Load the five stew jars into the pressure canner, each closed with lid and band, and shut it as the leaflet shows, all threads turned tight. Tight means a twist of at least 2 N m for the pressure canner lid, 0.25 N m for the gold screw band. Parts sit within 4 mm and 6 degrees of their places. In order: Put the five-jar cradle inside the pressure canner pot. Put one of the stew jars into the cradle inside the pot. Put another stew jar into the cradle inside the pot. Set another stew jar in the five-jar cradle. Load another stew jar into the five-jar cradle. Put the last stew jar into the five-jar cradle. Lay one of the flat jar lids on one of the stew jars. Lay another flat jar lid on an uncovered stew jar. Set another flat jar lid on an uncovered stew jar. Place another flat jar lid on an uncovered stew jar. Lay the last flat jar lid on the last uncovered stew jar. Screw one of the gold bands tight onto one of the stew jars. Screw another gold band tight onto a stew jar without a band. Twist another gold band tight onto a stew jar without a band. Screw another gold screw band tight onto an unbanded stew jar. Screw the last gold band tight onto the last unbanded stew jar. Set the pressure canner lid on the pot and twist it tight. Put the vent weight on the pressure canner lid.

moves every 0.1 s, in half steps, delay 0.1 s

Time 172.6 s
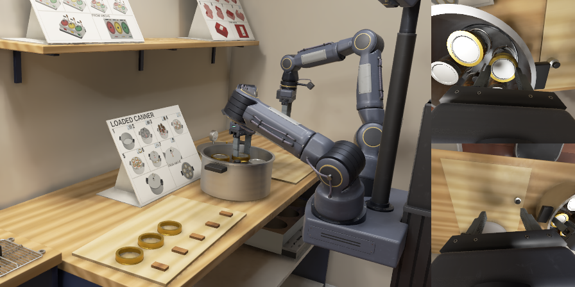C515 R578599735500600499467500406076e637516690 L533625691501600499567500574055e525565613

L494420479502488501500
L484420453502464501500
L467448428500442500500e484464432
L458476415500428500500e478472419
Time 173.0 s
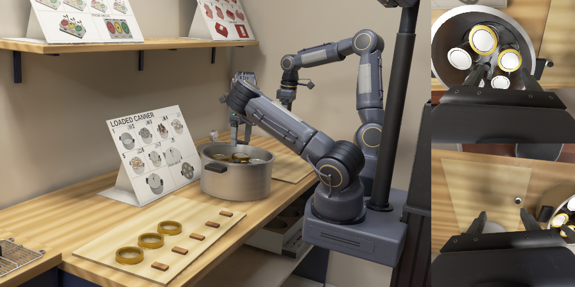C515 R579599735500600500467500406076e638516689 L529611682500600500547500588082e525556603

L458494411500424500500e482474414
L460502409500424500500e488474414
L459504407499422497500
L458502409499422497500
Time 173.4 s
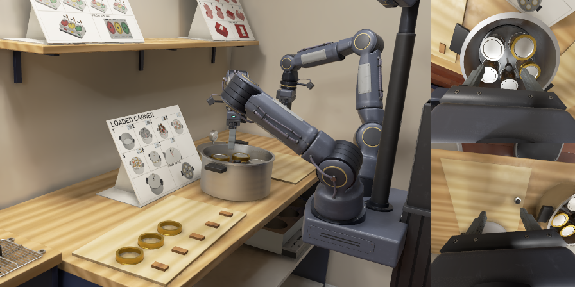C515 R578599735500600500467500406076e637515689 L520611663500600501493499600082e522550584

L458502411500424500500
L458504409500422500500
L459504407498422499500e518474426
L458506409498424499500e520478431
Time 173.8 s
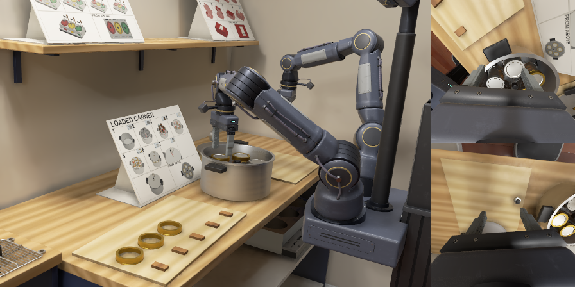C515 R578599735500600500467500406076e637515689 L510612642500600500436500576082e526544568

L455508405500422500500e526478433
L454516401500426500500e529480436
L456524402500432500500e527484442
L456532404498440499500e523490449
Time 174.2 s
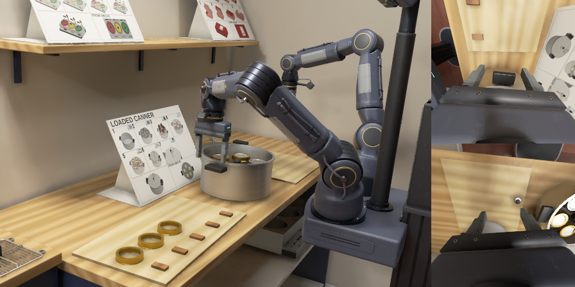C515 R578599735500600500467500406076e637515689 L502615624500600501408500539082e532539554

L455538405498446499500e519496456
L458542409500454500500e515502461
L459548407500456500500e513506460
L460548409499460502500e507510465
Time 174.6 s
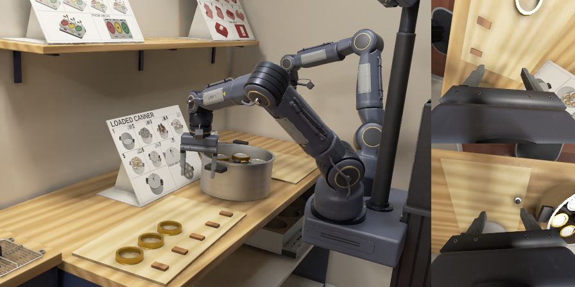C515 R578599735500600500467500406076e637516689 L492624605500600500400500504082e535539545

L458550409499460502500
L459548411500460500500
L458548411500460500500
L463544419500464500500
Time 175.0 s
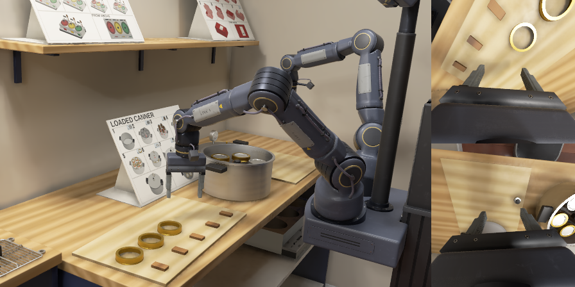C515 R578599735500600500467500406076e637515689 L483635586500600501403500475082e536542538

L469540427499468502500
L477528446499476502500
L485518463499484502500
L492512479498490499500
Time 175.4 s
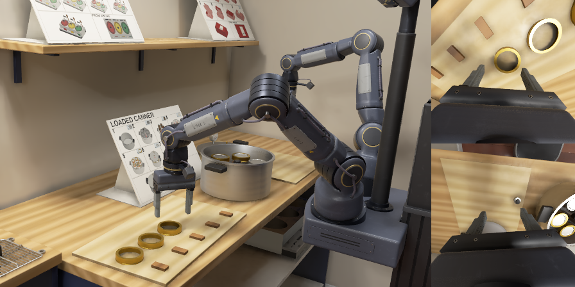C515 R578599735500600500467500406076e637515689 L478642574500600500410500457082e535545535

L494506485498494499500
L498502493500496500500
Le500506494
hold
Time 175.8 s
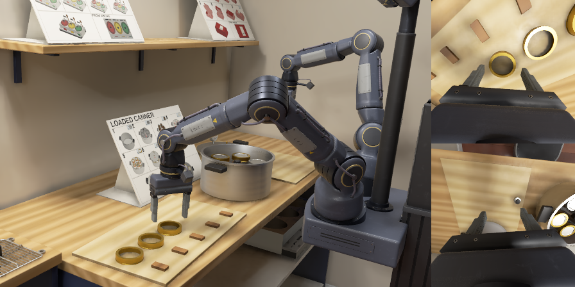C515 R578599735500600500467500406076e637516689 L477643572500600500411500454082e535546535

L502498501
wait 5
L504498501
L503498503
hold
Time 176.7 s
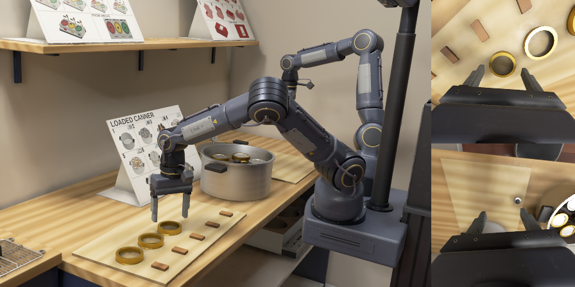C515 R578599735500600500467500406076e637516689 L477643573500600500411500454082e535547534

hold
hold
L503512499
L504524499
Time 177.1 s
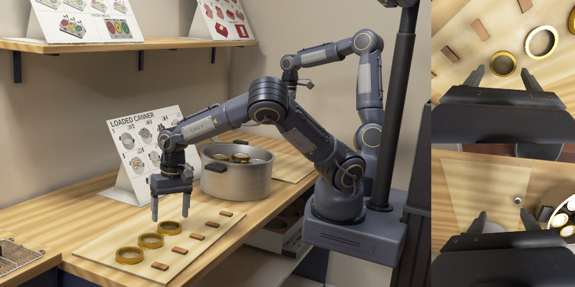C515 R578599735500600500467500406076e637516689 L477644573500600500411500454082e534547534

L504530501
L502526501
L502520501
L502514501
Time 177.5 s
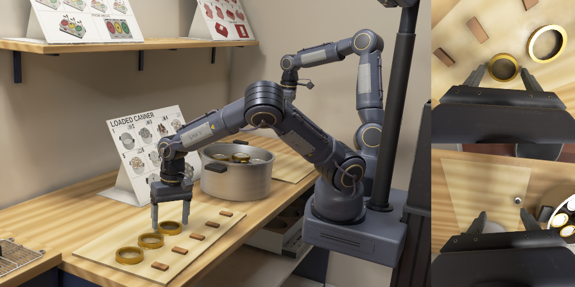C515 R578599735500600500467500406076e637516689 L477649573500600500411500454082e532550535

L502506501
hold
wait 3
L503498499500500500476
hold
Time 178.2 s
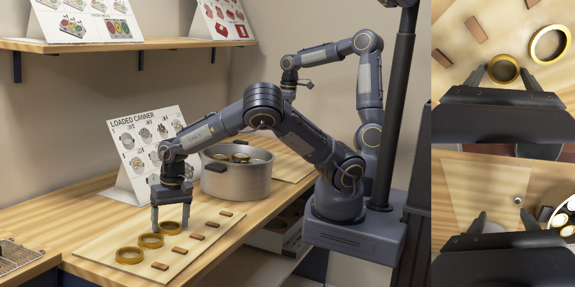C515 R578599735500600500467500406076e637516689 L477650573500600500411500454082e532550535

hold
hold
hold
hold
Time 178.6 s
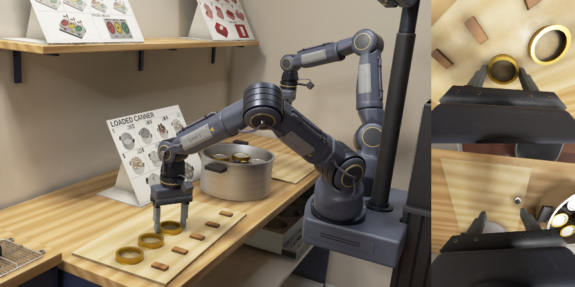C515 R578599735500600500467500406076e637516689 L478650573500600500411500454070e532550535

L502488501
L502470501
L506448513499490502500
L515426532500472500500
L524420554500452500500e520456528
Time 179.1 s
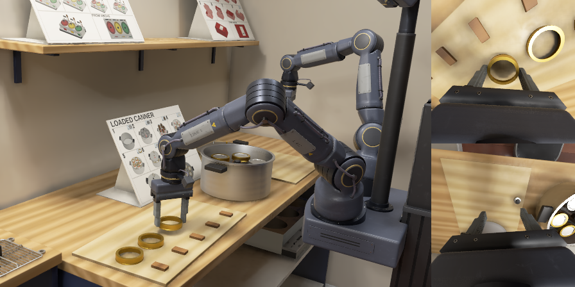C515 R578599735500600500467500406076e637516689 L478643575499600500414499449070e535544537

L533434572500434500500e516462535
L540446584500424500500
L541450587501420498500
L539450588501420498500
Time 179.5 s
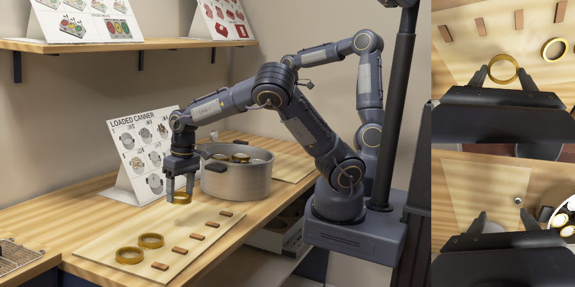C515 R578599735500600500467500406076e637516689 L485629590499600499447499415070e539536545

L541450589500418500500
L539450588500418500500
L541450589502418501500e505482544
L539456586502420501500e501488542
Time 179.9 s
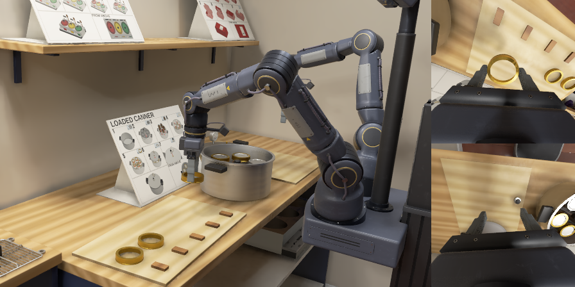C515 R578599735500600500467500406076e637516689 L493619609500600499504499400070e540531555

L542462591500418500500
L543474594500420500500
L544482596502420501500
L546492599502418501500
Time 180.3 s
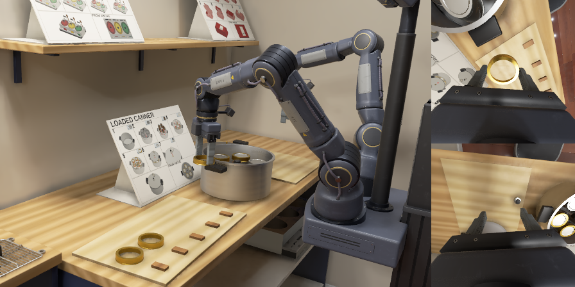C515 R578599735500600500467500406076e637516689 L501612629500600499559499419070e540529567

L544502598500418500500
L544508596500422500500e492510575
L541510589502430501500e494512570
L535508574502442501500
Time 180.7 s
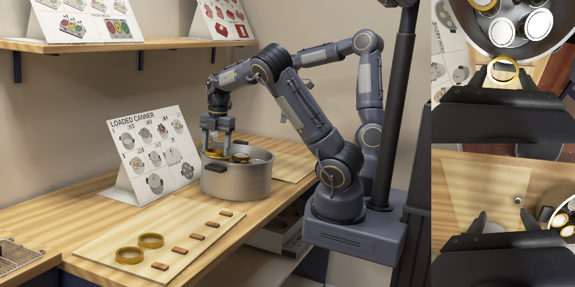C515 R578599735500600500467500406076e637515689 L510613650500600499593499464070e539530583

L523504552502458501500
L516502535502470501500
L511502518500482500500
L507500511500490500500
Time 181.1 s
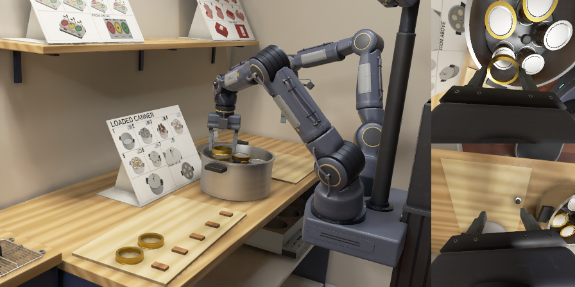C515 R578599735500600500467500406076e637515689 L515614660500600500600500492070e540531590

hold
hold
hold
hold
hold
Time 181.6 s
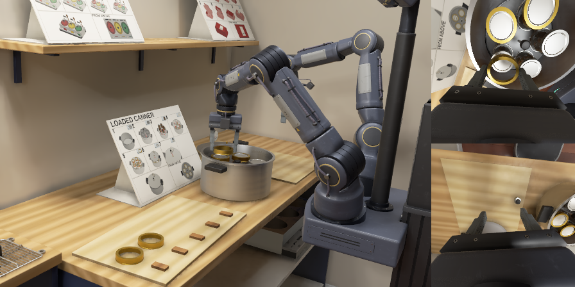C515 R578599735500600500467500406076e637515689 L515614661500600500600500495070e540531591

hold
hold
L499500496
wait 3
L501512498
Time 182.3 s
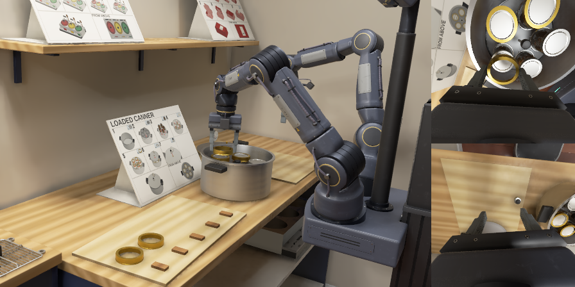C515 R578599735500600500467500406076e637515689 L515615661500600500600500494070e540531591

L501528498
L501540498
L499540497
L501536498
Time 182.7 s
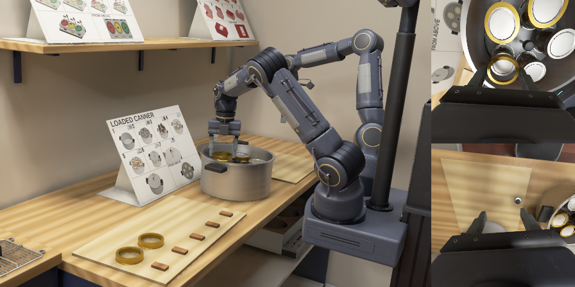C515 R578599735500600500467500406076e637515689 L514622661500600500600500494070e539533593

L501528498
L503520499
L501512498502504501500
L501508498500530500500e487512496
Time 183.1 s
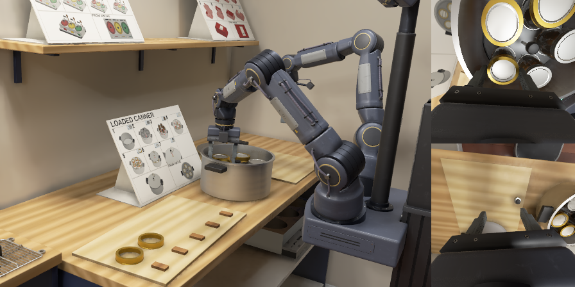C515 R579599735500600500467500406076e637515689 L515626661500600500600500494070e538534594

L501508498500560500500e480518491
L501508498500586500500e476520490
L501508498500600500500e476520490
L501508498500608500500e476522490
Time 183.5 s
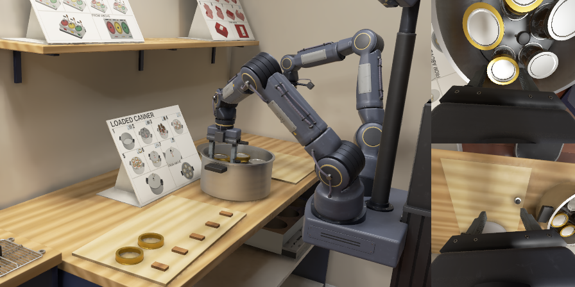C515 R578599735500600500467500406076e637515690 L515626661500600500581500442070e534537591

L501508496500608500500e476524490
L501508496500610500500e478524491
L501508496500608500500e478524491
L501508498500610500500e477526493
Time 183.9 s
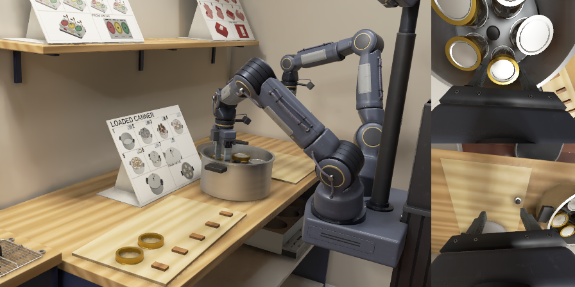C515 R578599735500600500467500406076e637516690 L514627661500600500507500400070e529542589

L501508498500608500500e477526493
L501508498500610500500e479526493
L501508498500610500500e479526493
L501508498500610500500e479526493
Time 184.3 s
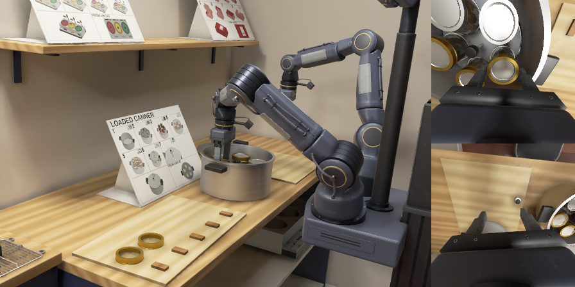C515 R578599735500600500467500406076e637516689 L514627661500600500443500418070e526546587

L501508496500610500500e479526493
L501508496500610500500e482528492
L501508498500610500500e481530494
L501508498500608500500e483528494
